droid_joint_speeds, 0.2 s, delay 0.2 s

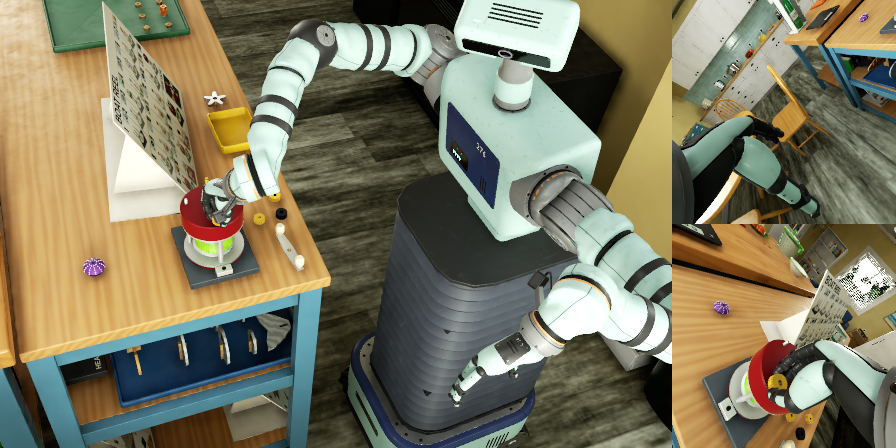R joints 121 25 -110 67 136 -115 169, 589 -80 154, 0 0 -100, 30 -95 0, 15, tips 13 27 103, 21 54 105, 5 55 104. L joints -28 84 66 123 121 -99 53, 356 449 248, 0 0 -100, -100 0 0, 81, tips 13 10 103, 18 -89 104, 3 -90 105. Torso joints 213. Base. Camera 854 865 1188, -33 -60 -73, -91 40 8

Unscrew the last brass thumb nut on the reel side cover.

[-0.38, 0.77, 0.62, 1.05, -1.54, 0.88, -1.73, 0.99, -0.009, -0.064, 0.029, 0.005, 0.031, 0.012, 0.005, 0.032, 0.014, 0.00, 0.00, -0.01, -0.01, 0.00, 0.00, -0.01, 0.00, 0.000, 0.000, 0.000, 0.000, 0.000, 0.000, 0.000, 0.000, 0.000, 0.000, 0.000, 0.000, 0.00]
